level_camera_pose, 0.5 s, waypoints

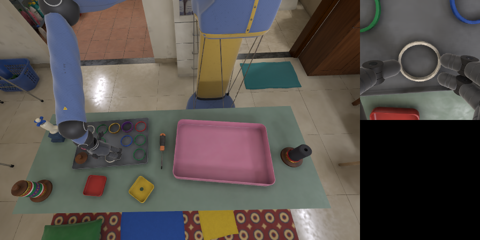R -425 891 261, 2 100 0, 100 -2 -6, 55, tips 0 -40 165, 15 38 166, -15 38 166. Base. Camera 914, -3 88 48, 100 4 0
R394723315502600500600498494055t500500500i500500500m500500500 B500500500

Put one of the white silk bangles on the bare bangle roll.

R394725315502600500600498494052t500503499i500498500m500498500
